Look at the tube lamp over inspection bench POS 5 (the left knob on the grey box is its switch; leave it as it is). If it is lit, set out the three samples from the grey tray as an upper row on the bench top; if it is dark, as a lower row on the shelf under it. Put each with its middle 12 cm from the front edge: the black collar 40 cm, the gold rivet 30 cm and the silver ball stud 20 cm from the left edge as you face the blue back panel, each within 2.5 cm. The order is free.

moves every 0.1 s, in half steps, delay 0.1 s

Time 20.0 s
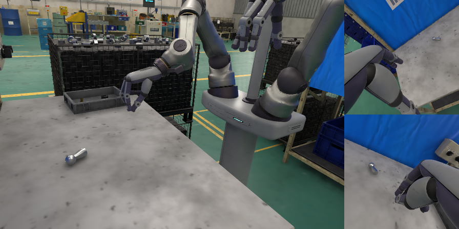C523 R473573441478595479406474480000t517546637i523559638m505555638r489529579 L551512393500600500585500553105t517512636i528385637m505384638r482384634

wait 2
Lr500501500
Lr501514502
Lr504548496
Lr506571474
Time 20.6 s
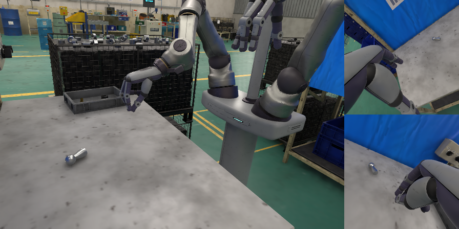C523 R473573441478595479406474480000t517546637i523559638m505555638r489529579 L551512393500600501585500553105t517512636i528385637m506384638r483394635

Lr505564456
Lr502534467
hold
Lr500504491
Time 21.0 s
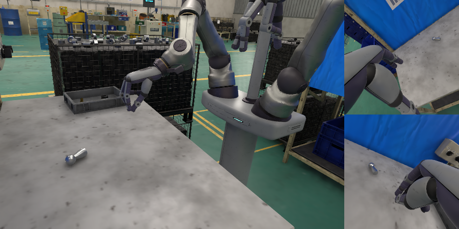C523 R473573441478595479406474480000t517546637i523559638m506555638r489529579 L551512393500600500585500553105t517512636i528385637m505384638r489466597

R499500503 L498502501t500498501i500502501m500502500r500503492
R488498520502496499500t500498500i500504500m500504500r500500502 L479510502498502501500t500493501i499507501m500508500
R474494545504490498500t500485501i501511501m500512500r500501506 L455518505496504500500t500488501i499511501m500512500
R457492569507484496500t501482500i502521501m500524501r500502509 L432530508493504499500t500488501i499511500m500512500
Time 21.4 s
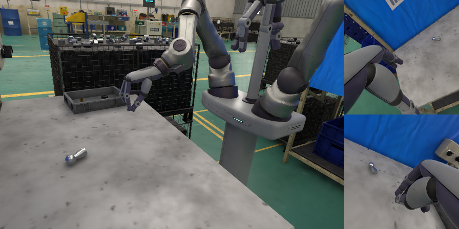C523 R471572444478596480406474477000t517545637i523561638m505558638r489529580 L547514393499600500585501552102t517509636i528390638m506390638r489469589

R449490584509478495500t500478500i501515500m500518500 L419538508491506500500i499510499m500512500
R443490592511472495500i501512499m500514499 L408542509487508502500i499509500m500512500
R444490593512468494500m500506499 L406542510486508503500t500497498i499511500m500512500
R445492591512466494500 L406544510486510503500t500492499i499512500m500512500
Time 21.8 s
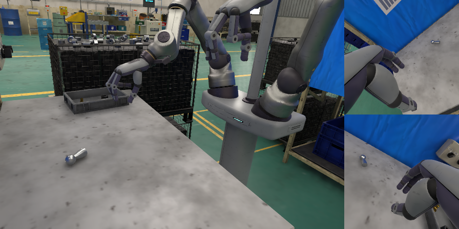C523 R460570462484597484411479459041t517522637i525580638m505580638r489531588 L530522395499600492588504548077t517498637i527404638m506405638r489469589

R447490585512466492500 L408542509484510504500t500490500i499510500m500506500
R453490576510470493500 L420538510486510503500t500489500i500504500m500505500
R462492562509476495500 L435530509487508502500t500489500i500504500m500504500
R466494556509480495500 L440526506487508502500t500494499i500505499m500505499r500500499
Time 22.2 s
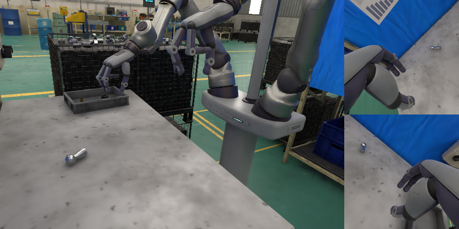C523 R450569480492599489423487438045t516521637i525582638m505582638r489531588 L511530396497598482591510540054t517486637i526414638m505415638r489469589

R472494546507484496500 L451522505490506503500t499500500i500502500m500501500
R476496537505486497500 L463518503492504502500t500501500i500501500m500501500
R480498531506488499500 L470514502494504501500t501488499i500506499m500505499r500501498
R481498530506490499500 L470514502495504503500t500497500i500499500m500499500r500500501
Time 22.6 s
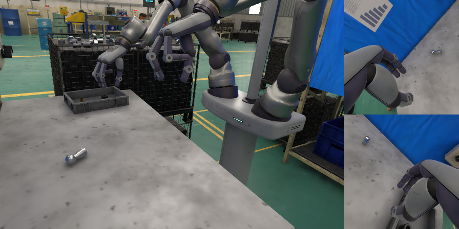C523 R444567490496600493431492428045t516521637i525582638m505582638r489531588 L501535397496597475593513536048t516482637i525418638m505418638r489469588

R484498531506490499500 L471512501495504503500i500498500m500498500
R485498528506490499500 L472514503494504501500
R477506539507488496500 L459520503491506500500
R465516558507484496500 L432530508487510502500
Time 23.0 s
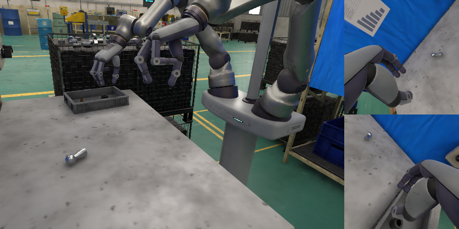C523 R440567496497600496436495423045t516521637i525582638m505582638r489531588 L494538398494596471593515532045t517479637i525417638m505417637r489470588

R464528561507482496500 L411540510483512502500
R479536538505486497500 L408542509481512503500
R490532516 L407542507481512503500
L406542510481512503500
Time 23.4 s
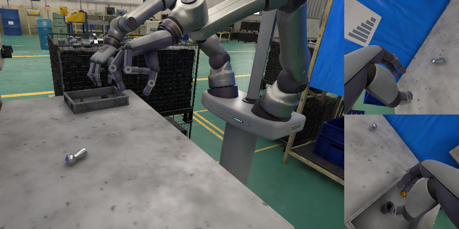C523 R434574507500600500444500417045t516521637i525582638m506582638r489531588 L476546399491591461596519522046t516480637i525417638m505417638r489469589

L404544511484512504500
R500500500 L405544508484510504500
L407546507484510504500
L416554507486510503500
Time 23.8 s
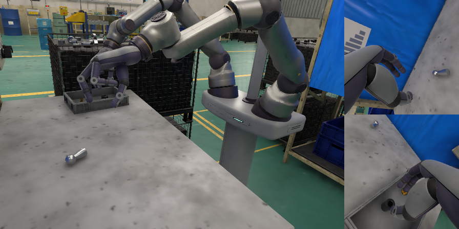C523 R434575507500600500444500417045t516521637i525582638m505582638r489531588 L455556401486586451597522511046t516480637i525417638m506417638r489469589

L427566506487508502500
L445576503488506504500
L467572501490506503500
L484556499
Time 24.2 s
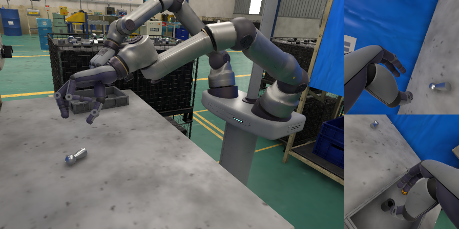C523 R434575507500600500444500417045t516521637i525582638m506582638r489531588 L442571402483581444597524504046t516480637i525417638m505417638r489469589

L493534499
L498516496
hold
hold
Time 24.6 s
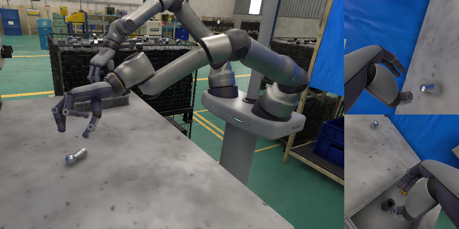C523 R434575507500600500444500417045t516521637i525582638m506582638r489531588 L440578402482581444597524503046t516480637i525417638m506417638r489469589

L498518492
L495538487
L493550481
L493552481
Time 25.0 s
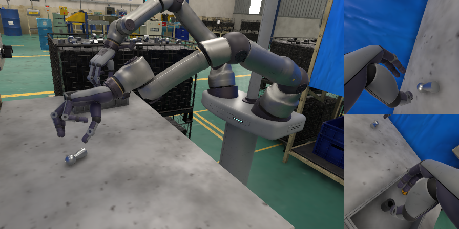C523 R434575507500600500444500417045t516521637i525582638m505582638r489531588 L440583400482581444597524503046t516480637i525417638m505417638r489469589

L494554480
L495548485
L495536489
L496522493
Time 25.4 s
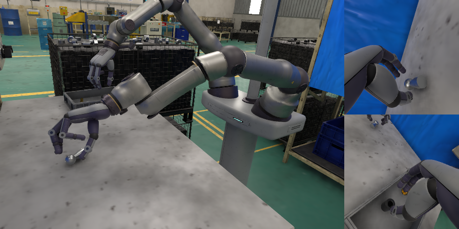C523 R434575507500600500444500417045t516521637i525582638m506582638r489531588 L439594397482581444597524503046t516480637i525417638m506417638r489469589

L498508496
hold
L500506500t502501500
hold
Lt502498500i500502500m500502500
Lt502496500i500505500m500504500
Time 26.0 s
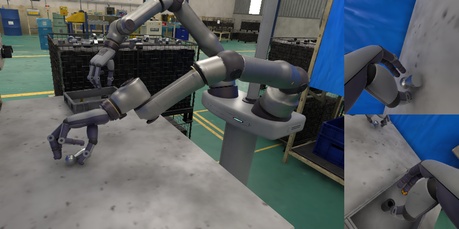C523 R434575507500600500444500417045t516521637i525582638m505582638r489531588 L438595396482581444597524503045t515479636i525417638m505417638r489469589

Lm500504500
Li500504500m500504500
Lt502497500i500504500m500504500
Li500504500m500504500
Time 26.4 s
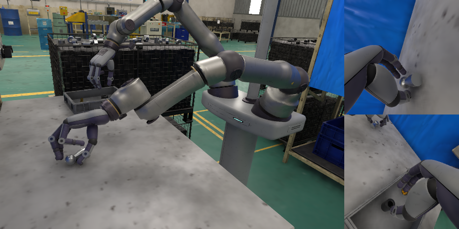C523 R434575507500600500444500417045t516521637i525582638m506582638r489531588 L438595396482581444597524503036t515476636i525423638m506422637r489469589

Lt502497500i500504500m500504500
Li500504500m500504500
Lt502497500i500504500m500504500
Lt502497500i500504500m500504500
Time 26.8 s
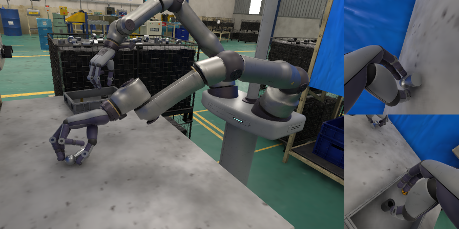C523 R434575507500600500444500417045t516521637i525582638m505582638r489531588 L438595396482581444597524503029t515473636i524428638m505428637r489469589

Li500504500m500504500
Lt501497501i500505500m500504500
Lt501497501i500499500m500504501
Lt501501500m500504500
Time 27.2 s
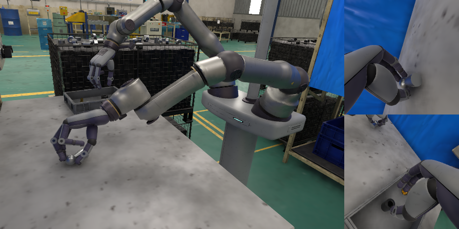C523 R434575507500600500444500417045t516521637i525582638m506582638r489531588 L438595396482581444597524503023t515471637i524431638m505433637r489469589

Li500499500m500505500
Lt502495499i500503499m500502499r500500499
Lt502487498i499507499m500504498r500501496
Lt503480495i499510497m500507496r500502495
L500498500t503480495i499510497m500508496r500501495
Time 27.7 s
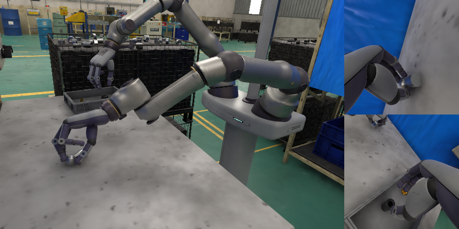C523 R434575507500600500444500417045t516521637i525582638m506582638r489531588 L438596396482581444597524503020t515469636i524431638m506435638r489470586

L500478500i499511497m500509496r500501495
L503454501498498501500t503484496i499510497m500507497r500501495
L517438498499492503500t502486497i499509497m500505498r500501495
L535438493500484500500r500501495
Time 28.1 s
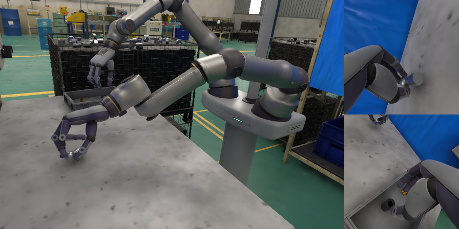C523 R434575507500600500444500417045t516521637i525582638m506582638r489531588 L439589396482580443597524504018t516468637i524430638m506436637r489472580

L556458487500478500500t501484496i499510497m500506498r500501495
L573484485502474499500t501482495i499511497m500507497r500501495
L580496481502470499500i499512496r500500495
L581500483500466500500
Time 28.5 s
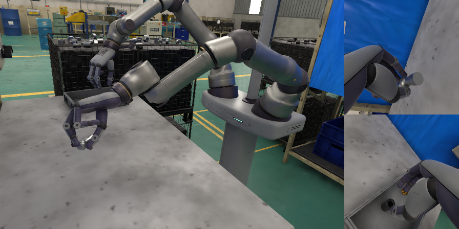C523 R434575507500600500444500417045t516521637i525582638m506582638r489531588 L452582393491580441595525520018t516468637i524430638m506436637r489473573

L581502483500466500500
L581500483501464497500
L580500481501464497500
L580502481502464499500
